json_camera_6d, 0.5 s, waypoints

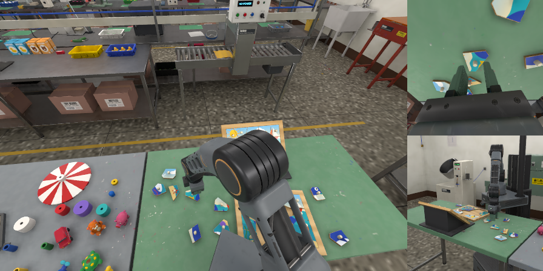R -36 230 739, 0 68 73, 28 70 -65, 34. Base. Camera 775, 0 -68 -74
{"arm": {"position": [-0.036, 0.230, 0.739], "rotation": [0.959, -0.208, 0.190, 0.282, 0.702, -0.654], "gripper": 0.034}, "base": [0.000, 0.000, 0.000]}

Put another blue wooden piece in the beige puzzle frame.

{"arm": {"position": [-0.049, 0.234, 0.750], "rotation": [0.918, -0.292, 0.267, 0.396, 0.671, -0.627], "gripper": 0.034}, "base": [0.000, 0.000, 0.000]}
